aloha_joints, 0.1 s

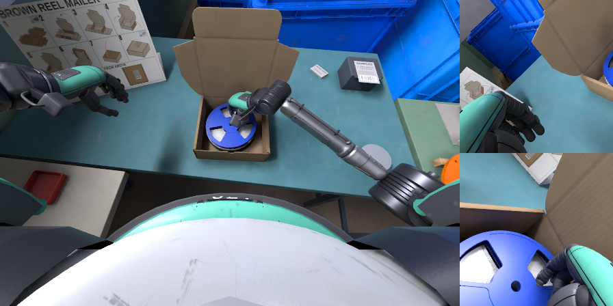R joints 27 30 -49 107 29 -62 15, 440 -25 52, 0 1 -100, 79 62 1, 16, tips 17 25 124, 15 67 125, 7 46 62, -10 43 56, -22 42 50. L joints 27 111 -45 140 56 -23 44, 373 283 212, 12 -6 -99, -93 34 -14, 26, tips 15 -26 125, 21 -68 126, 4 -67 125, -13 -67 122, -27 -70 109. Torso joints 329. Base. Head 0 63. Camera 82 0 562, 41 0 -91, 0 -100 0
[0.469, 1.943, -0.777, 2.443, 0.982, -0.401, 0.764, 0.27, 0.015, -0.026, 0.125, 0.021, -0.068, 0.126, 0.004, -0.067, 0.125, -0.013, -0.067, 0.122, -0.027, -0.070, 0.109, 0.467, 0.529, -0.860, 1.871, 0.510, -1.086, 0.263, 0.17, 0.017, 0.025, 0.124, 0.015, 0.067, 0.125, 0.007, 0.046, 0.062, -0.010, 0.043, 0.056, -0.022, 0.042, 0.050, 0.329, 0.000, 0.000, 0.000, 0.001, 1.101]

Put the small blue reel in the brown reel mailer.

[0.469, 1.943, -0.778, 2.444, 0.981, -0.402, 0.766, 0.27, 0.015, -0.027, 0.125, 0.021, -0.068, 0.126, 0.004, -0.067, 0.126, -0.013, -0.067, 0.122, -0.027, -0.070, 0.109, 0.458, 0.530, -0.861, 1.867, 0.503, -1.073, 0.263, 0.01, 0.019, 0.055, 0.113, 0.020, 0.036, 0.113, 0.007, 0.046, 0.062, -0.011, 0.043, 0.055, -0.021, 0.041, 0.051, 0.329, 0.000, 0.000, 0.000, 0.001, 1.100]
